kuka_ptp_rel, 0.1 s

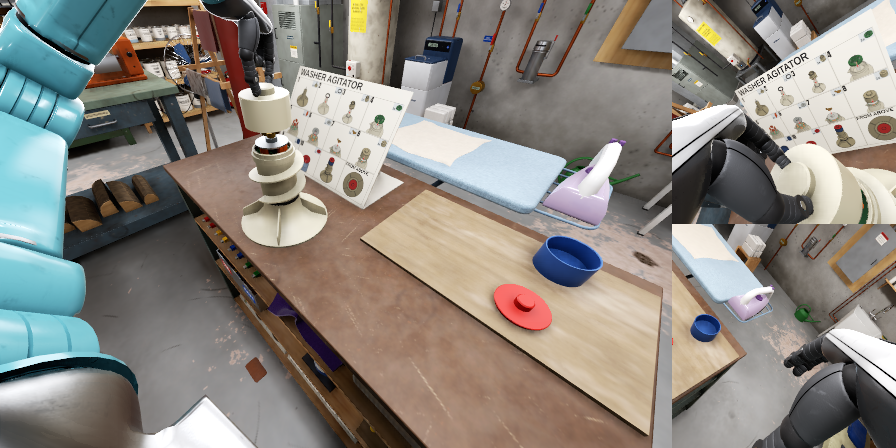R joints 153 66 -76 98 100 -115 35, 397 -368 421, 0 0 -100, 100 0 0, 96, tips 15 -12 123, 21 106 124, 4 106 125. L joints 127 66 -75 92 75 -101 40, 533 431 313, 0 0 -100, -94 -34 0, 22, tips 15 -20 124, 14 -69 125, 7 -44 63. Torso joints 209. Base. Head 33 42. Camera 181 46 428, 62 41 -67, 55 -84 0

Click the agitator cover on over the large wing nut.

L: PTP_REL {A1 -1.23, A2 0.96, A3 -0.09, A4 1.47, A5 -0.18, A6 1.04, A7 0.73}
L: GRIP(7.0)
